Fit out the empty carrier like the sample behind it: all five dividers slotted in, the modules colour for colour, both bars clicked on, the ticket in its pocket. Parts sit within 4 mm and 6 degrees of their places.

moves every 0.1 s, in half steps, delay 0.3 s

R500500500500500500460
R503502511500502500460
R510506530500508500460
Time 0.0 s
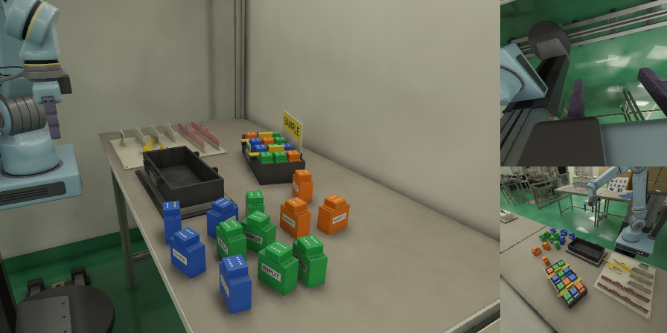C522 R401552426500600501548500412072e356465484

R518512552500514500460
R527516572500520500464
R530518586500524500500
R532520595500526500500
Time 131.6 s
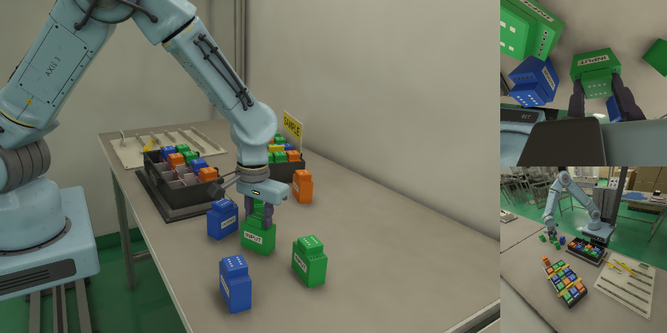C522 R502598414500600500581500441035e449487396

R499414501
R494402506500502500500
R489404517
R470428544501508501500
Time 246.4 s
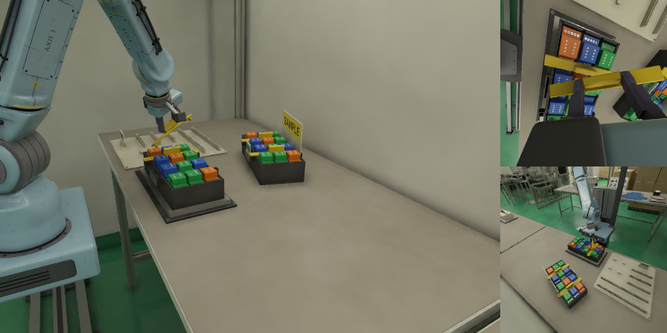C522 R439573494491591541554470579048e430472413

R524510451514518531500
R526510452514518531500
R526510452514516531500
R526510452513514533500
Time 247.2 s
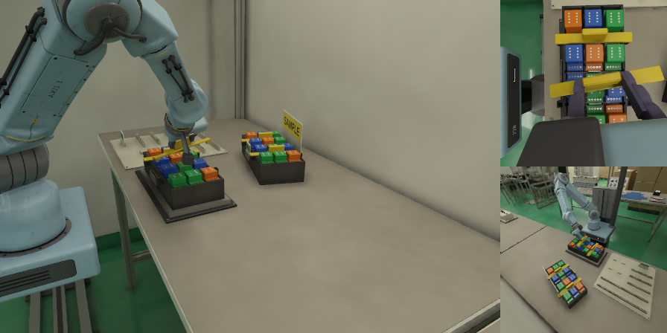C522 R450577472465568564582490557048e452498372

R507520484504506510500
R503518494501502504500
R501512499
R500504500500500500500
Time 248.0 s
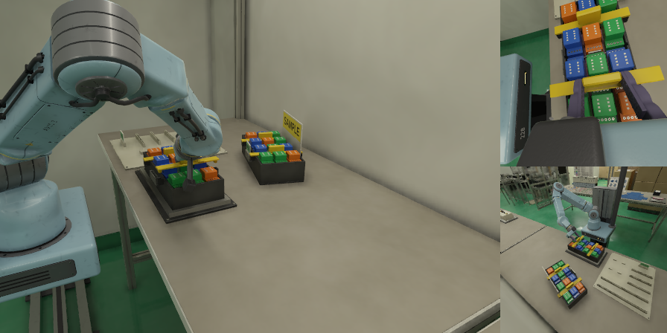C522 R455582464460557572587500549048e455509362

R499510501
R499522504
R499524504
R500520500
R500516500
R500516500
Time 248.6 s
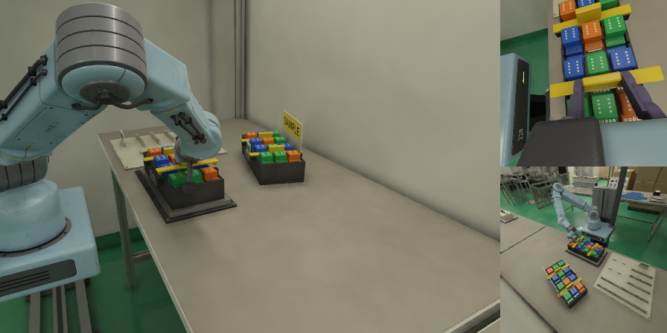C522 R454586465460557572587500549048e457512362

R500520500499500499500
R500516500
R501514501
hold
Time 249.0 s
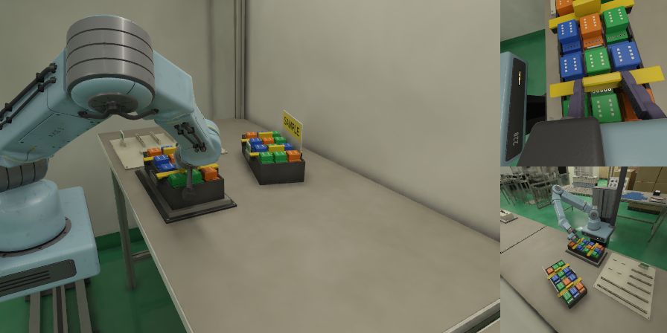C522 R454589465460557572588500548048e459514362

hold
R501514501497500500500
hold
hold
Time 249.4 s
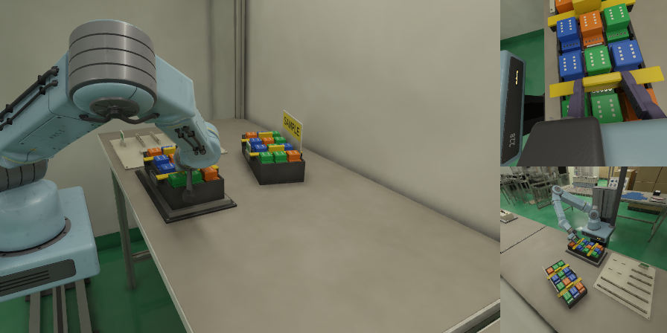C522 R454589465460556573588499548048e459515362

R503506500
R501498499
hold
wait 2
R501500499499500501510
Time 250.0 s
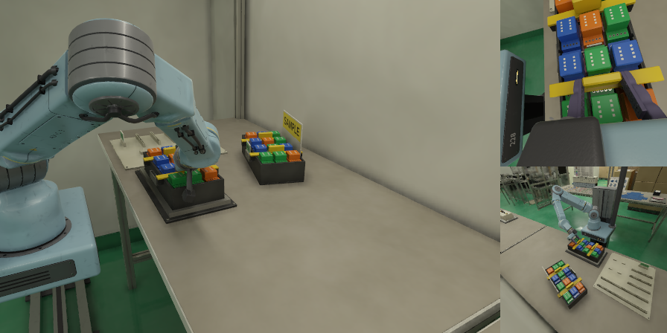C522 R454589465461557572588499548048e459514362

R501500499499500501509
hold
R503500500
hold
hold
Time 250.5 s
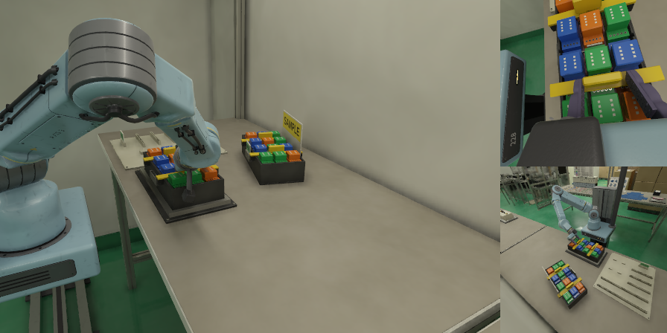C522 R454589465460557572588500548058e459514362

R501486499
R500468500500500500460
R497450506496502501460e473452510
R493444513493506504460e467440521
R482450524489512511468
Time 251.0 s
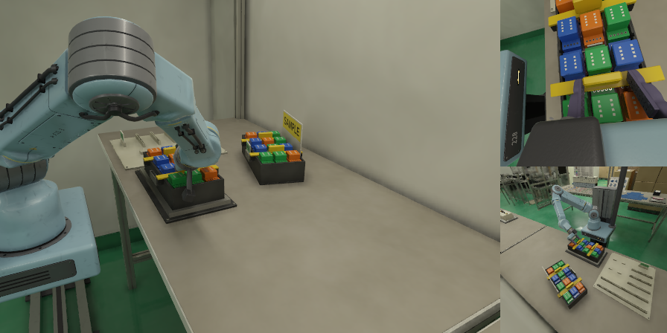C522 R454587465460557572587500548058e457512362

R474458534483518517500
R472466542479520518500
R472478545479520518500
R472490545479522518500
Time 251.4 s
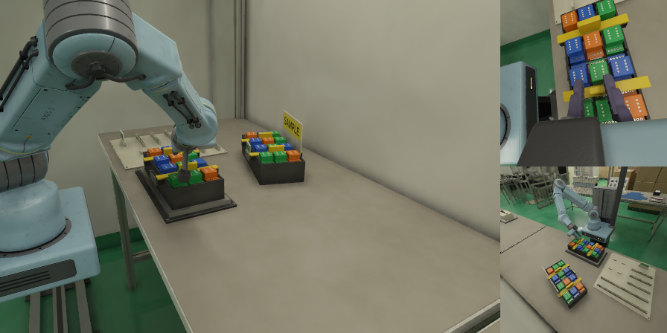C522 R451576469461560570590509542015e450498369

R470498544479524518500
R469500545479524518500
R470502544477524517500
R472502542477524517500
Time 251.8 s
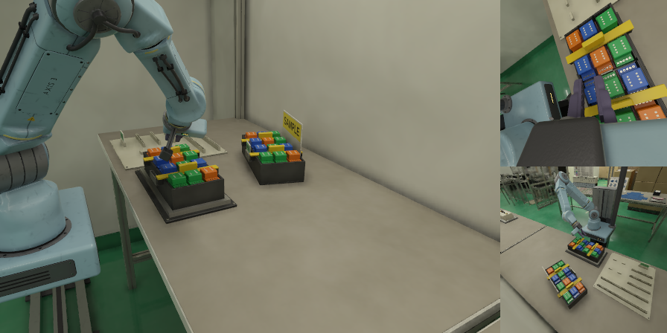C522 R445572478464566566593527524015e446487384

R470500544479526516500
R472500545480526514500
R472500545480526514500
R470500544480526514500
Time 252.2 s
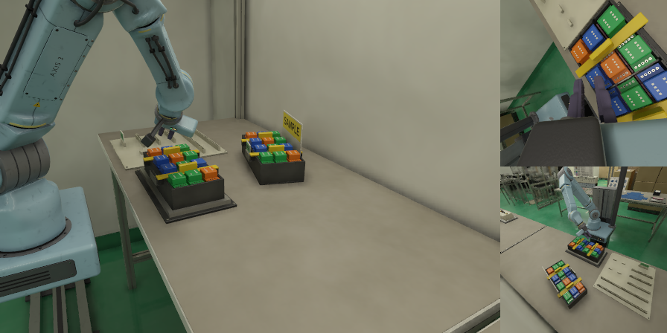C522 R438572488466572560591542501015e441479400

R472500542480526514500
R470500544480528514500
R470500544482528513500
R472500542482528513500
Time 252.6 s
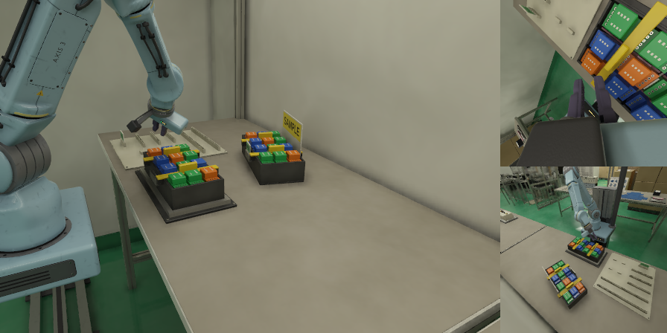C522 R432573498470578555583550475015e433474415

R470502544482528513500
R472502545483530511500
R472504542482530510500
R472508542482530510500
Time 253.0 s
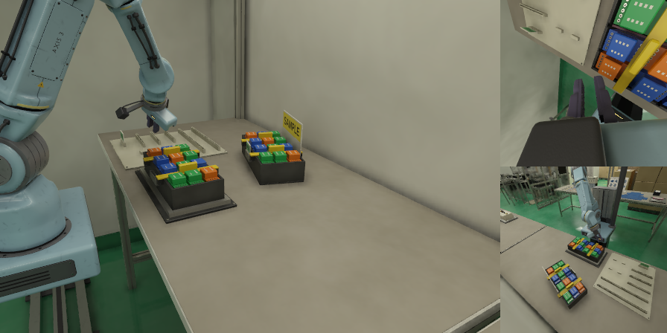C522 R425573507472583549569553451015e425471429

R470512544482530510500
R472514542483530511500
R470512544484530510500
R472512542484532507500
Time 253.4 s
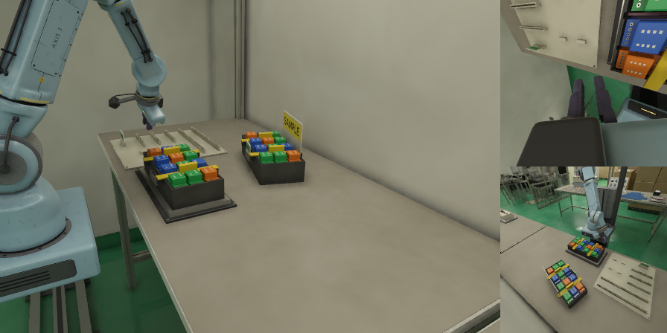C522 R419574517476587543551549430015e417471441

R470512544483532508500
R470512544483532508500
R473512544484532507500
R472512542486532506500
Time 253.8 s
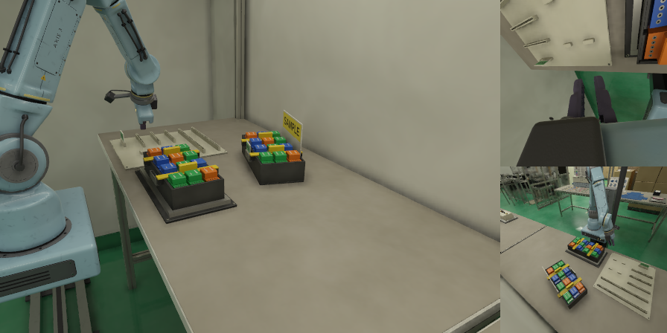C522 R412577526480591537529542414015e409473453

R472512542484534504500
R470514544484534504500
R470512544486534506500
R470512544487534504500
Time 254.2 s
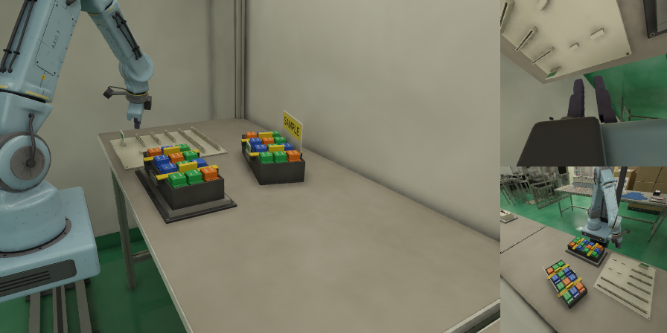C522 R406580536483594530505531405015e400477463

R472512542486534503500
R470512544486534503500
R472514545487534501500
R470512544489534500500
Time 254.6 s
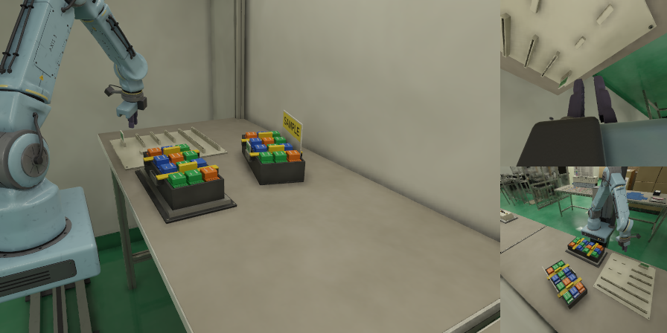C522 R399583546487596523479520404015e390482473

R470512544489534500500
R470512544489534500500
R470514544489534500500
R472512542489534500500
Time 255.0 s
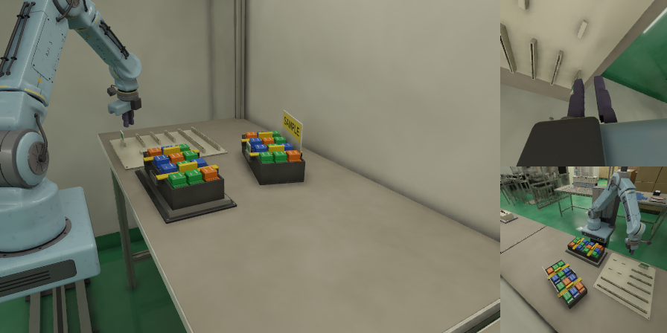C522 R393585555491598516455510412015e381490482

R472512542490534499500
R472512542492534497500
R472512542492534497500
R474512540492532497500
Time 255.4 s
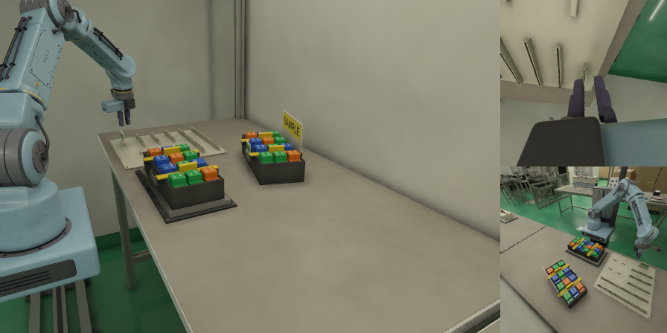C522 R386588565495600508433503426015e372500491

R477512534492528497500
R483516523494518497500
R491518514499510499500
R497514506500504500500
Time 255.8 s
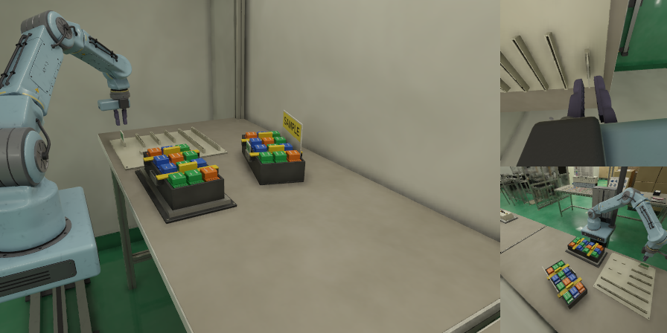C522 R380591574499600502416500445015e367513498

R499508501
R500506500500500500500
hold
hold
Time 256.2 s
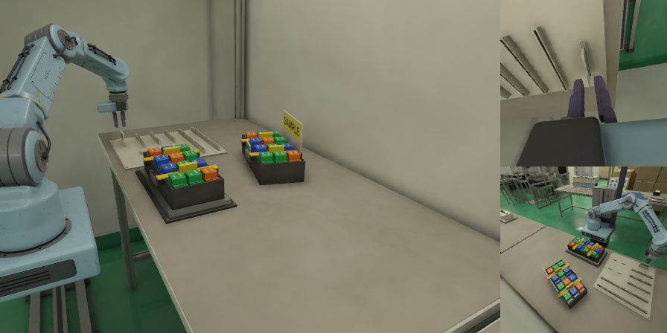C522 R378594576500600500412500452015e366517500

hold
hold
R499516499
R499530499
R496534499499500501500
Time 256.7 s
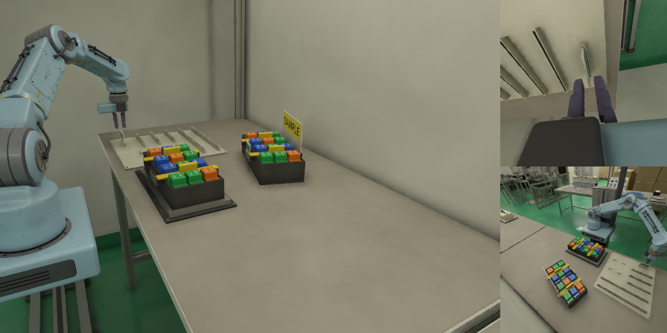C522 R378594577500600500412500452015e366517500

R496528499
R499516499
R499508499
hold
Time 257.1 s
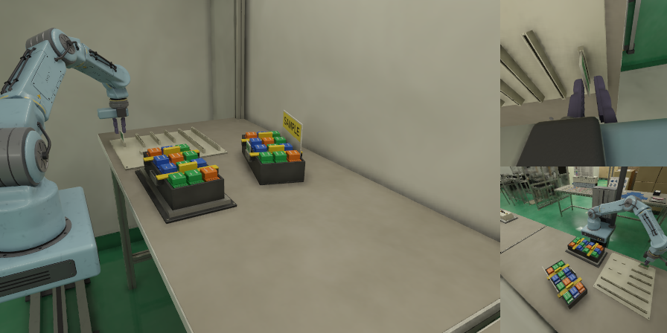C522 R377601576499600499412499452015e366520501

hold
R500500500500500500485
hold
hold
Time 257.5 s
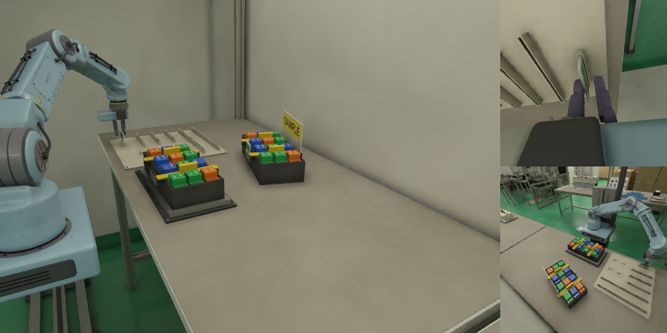C522 R377602576499600500412499452015e366520502

hold
hold
hold
hold
